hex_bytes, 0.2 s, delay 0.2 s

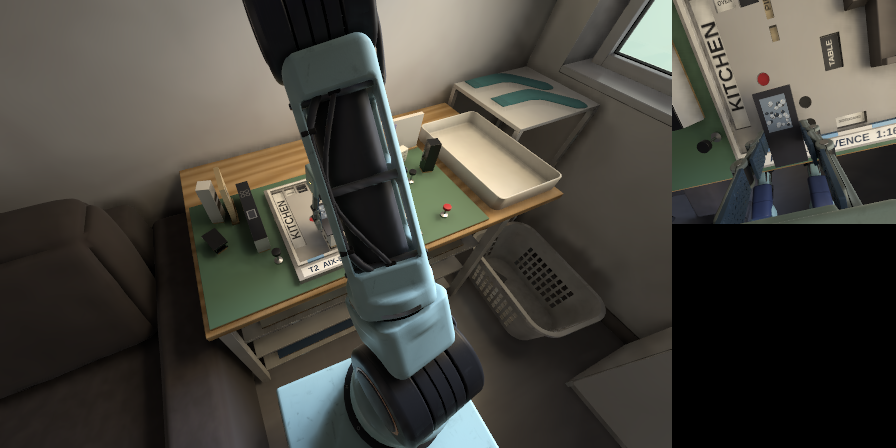R -18 611 509, -1 100 -1, 91 1 42, 50. Base. Camera 730, 0 78 63, 100 0 0

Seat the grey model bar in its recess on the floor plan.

8027F57F87FE7FD7E0B57800800800
